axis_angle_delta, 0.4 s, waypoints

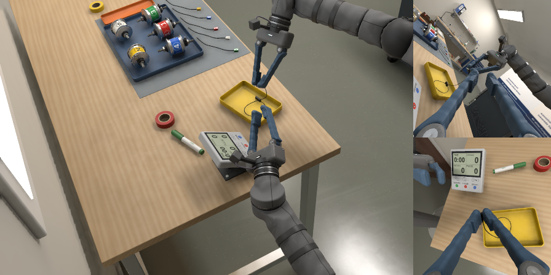R 684 -329 154, 5 64 -77, 97 -20 -10, 4. L 609 -200 178, 51 -84 20, -70 -27 66, 17. Camera 178 553 1088, 43 -51 -75, -84 -53 -12

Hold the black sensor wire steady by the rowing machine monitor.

right position: 0.3 0.8 1.9; rotation: 0.56 0.28 -0.78 12.3; gripper: 0.0
left position: 0.0 0.0 0.0
